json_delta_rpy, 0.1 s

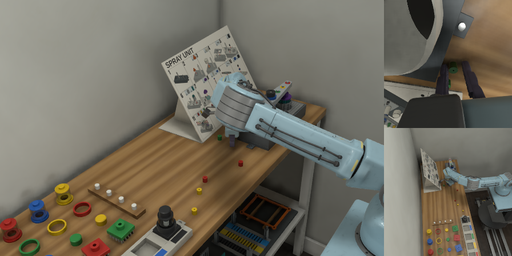R 624 -174 14, 1 -1 -100, -51 86 -2, 25. Base. Camera -19 835 807, 53 -66 -53, -79 -61 -4

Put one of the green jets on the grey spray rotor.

{"arm": {"position": {"x": -0.4, "y": -0.8, "z": -0.7}}}
